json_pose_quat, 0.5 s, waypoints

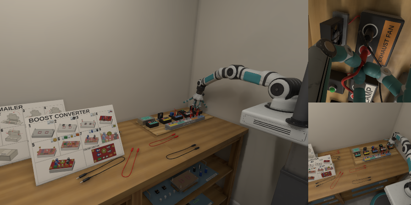R 801 -240 75, 19 0 -98, -69 71 -13, 6, tips 0 -11 133, 113 -36 129, 8 11 133, -6 7 134, -112 -37 130. Base. Camera -198 1065 570, 75 -59 -28, -61 -79 4
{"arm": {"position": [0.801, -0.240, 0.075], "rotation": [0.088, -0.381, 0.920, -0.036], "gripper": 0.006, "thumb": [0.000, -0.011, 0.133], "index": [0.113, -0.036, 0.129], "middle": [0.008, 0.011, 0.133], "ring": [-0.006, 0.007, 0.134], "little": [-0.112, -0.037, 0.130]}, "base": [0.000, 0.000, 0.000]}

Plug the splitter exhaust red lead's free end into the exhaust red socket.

{"arm": {"position": [0.799, -0.242, 0.071], "gripper": 0.000, "thumb": [0.000, 0.005, 0.121], "index": [0.101, -0.033, 0.140], "middle": [-0.001, -0.002, 0.123], "ring": [0.002, -0.002, 0.123], "little": [-0.101, -0.033, 0.139]}}
